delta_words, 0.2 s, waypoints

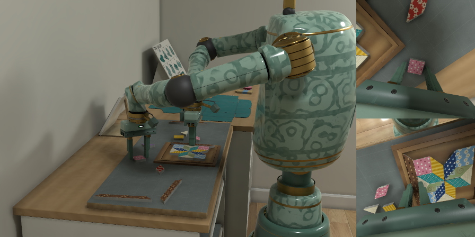R 56 548 1663, 0 100 0, -18 0 -98, 16. L -130 555 1535, -1 100 0, -90 -1 -44, 46. Base. Camera 594, 0 27 96, 100 -1 0

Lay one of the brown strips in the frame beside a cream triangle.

R away 2 open 10 L down 1 tipaway 0 close 14
